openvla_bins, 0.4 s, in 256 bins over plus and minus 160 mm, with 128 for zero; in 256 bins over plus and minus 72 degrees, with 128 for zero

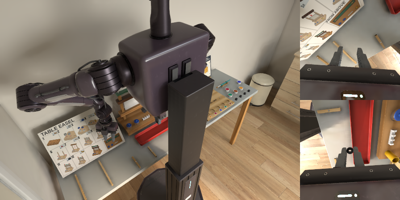R 50 133 1178, 6 75 65, -57 -51 65, 17. L -233 223 1082, 1 79 61, 98 10 -15, 36. Base. Camera 1797, -7 -75 -66

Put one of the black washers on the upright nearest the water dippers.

83 87 116 128 128 128 1 127 128 128 128 128 128 83 128 128 128
